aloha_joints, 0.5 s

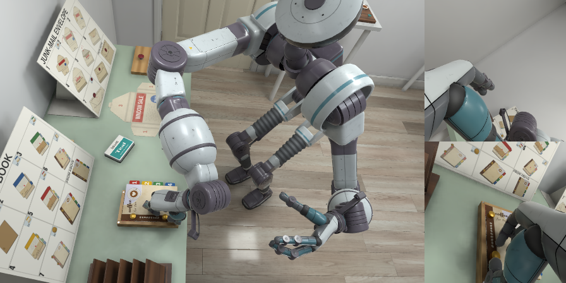R joints 130 -3 -100 81 -110 108 -46, 749 197 832, 0 -1 -100, 60 -80 1, 12, tips 24 36 133, 26 81 136, 8 54 93. L joints 17 23 50 142 81 -44 63, 516 419 1032, 65 -76 8, -75 -65 -13, 119, tips 21 13 152, 30 -130 154, 6 -130 154. Torso joints 282. Base. Camera 928 509 1773, -41 -42 -81, -84 52 15
[0.301, 0.395, 0.880, 2.472, 1.412, -0.768, 1.093, 1.00, 0.021, 0.013, 0.152, 0.030, -0.130, 0.154, 0.006, -0.130, 0.154, 2.276, -0.055, -1.740, 1.408, -1.923, 1.889, -0.801, 0.10, 0.024, 0.036, 0.133, 0.026, 0.081, 0.136, 0.008, 0.054, 0.093, 0.282, 0.000, 0.000, 0.000]

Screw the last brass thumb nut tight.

[0.302, 0.396, 0.880, 2.472, 1.411, -0.768, 1.094, 1.00, 0.021, 0.013, 0.152, 0.030, -0.130, 0.154, 0.006, -0.130, 0.154, 2.326, 0.094, -1.787, 1.639, -2.092, 1.537, -1.274, 0.10, 0.024, 0.036, 0.133, 0.026, 0.082, 0.136, 0.008, 0.054, 0.093, 0.282, 0.000, 0.000, 0.000]
